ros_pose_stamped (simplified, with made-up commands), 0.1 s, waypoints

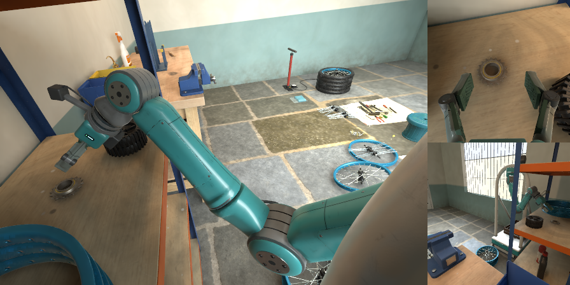R 692 635 1048, 17 79 -59, 98 -20 1, 74. Camera 269 352 1315, 81 -7 -58, -16 -98 -9
pose: {position: {x: 0.6920, y: 0.6349, z: 1.0483}, orientation: {x: -0.690, y: -0.566, z: -0.354, w: 0.280}}
gripper: {position: 0.0740}

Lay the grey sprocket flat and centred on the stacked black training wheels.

pose: {position: {x: 0.6903, y: 0.6416, z: 1.0487}, orientation: {x: -0.687, y: -0.569, z: -0.350, w: 0.287}}
